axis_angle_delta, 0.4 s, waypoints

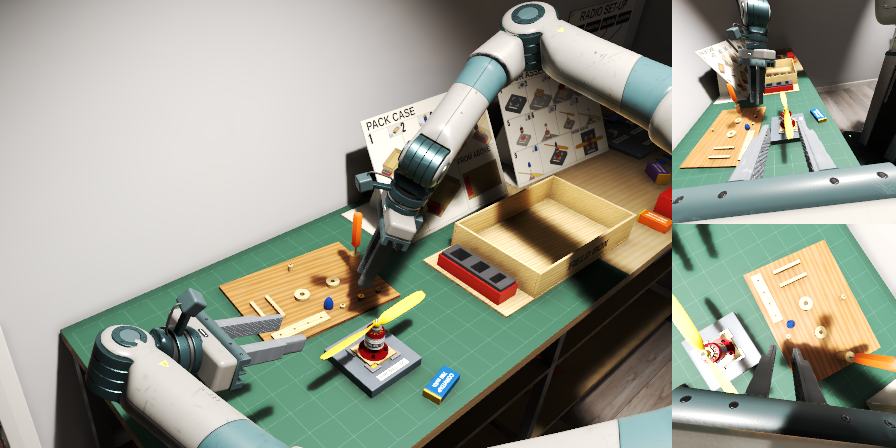R 595 -230 103, 30 7 -95, 32 -95 2, 26. L 646 49 184, -47 -80 -37, -86 51 0, 45. Base. Camera 392 681 835, 23 -80 -56, -95 -31 5

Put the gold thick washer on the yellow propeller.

right position: 1.7 -3.2 -3.9; rotation: 0.03 -0.45 -0.89 22.8
left position: 0.0 0.0 0.0
base: 0.0 0.0 0.0
